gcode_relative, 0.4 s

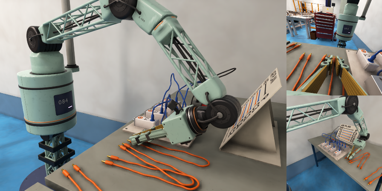R 713 -143 831, -87 0 -50, 0 100 0, 11. Base. Camera 1077 -735 1208, -48 83 -29, 87 50 0

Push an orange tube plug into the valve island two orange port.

G91 G1 X13.8 Y8.5 Z66.7 A3.3 B-2.2 C3.3 S0.0
